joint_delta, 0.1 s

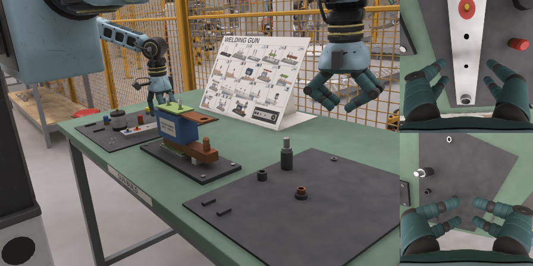R joints 89 73 -97 100 -92 82 -82, 460 -383 165, 0 0 -100, 32 -95 0, 18, tips 19 -17 109, 19 17 109, -19 17 109, -19 -16 109. L joints 75 61 -103 107 -106 68 135, 423 268 46, 0 0 -100, 8 100 0, 69, tips 19 43 131, 19 -43 131, -19 -43 131, -19 43 131. Torso joints 803. Base. Camera -129 -778 381, 52 79 -33, 81 -58 -9

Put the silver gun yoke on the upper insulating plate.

R500500500500500500500501t500500500i500500500m500500500r500500500 L474482492473483471501501t500501500i500500500m500500500r500500500 B500500500
